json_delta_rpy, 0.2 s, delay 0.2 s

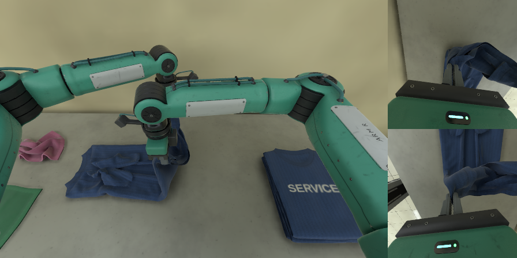R 434 88 1035, -1 -1 -100, 100 2 -1, 6. L 639 86 1036, 0 -2 -100, -100 0 0, 4. Base. Head 0 46. Camera 137 0 1471, 69 0 -72, 0 -100 0

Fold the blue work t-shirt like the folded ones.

{"right": {"position": {"x": 0.0, "y": 21.0, "z": 13.5}, "rotation": {"roll": -2.2, "pitch": 0.0, "yaw": 0.0}, "grip": 0.04}, "left": {"position": {"x": 0.2, "y": 20.4, "z": 13.8}, "rotation": {"roll": -2.0, "pitch": 0.1, "yaw": 0.1}, "grip": 0.02}}
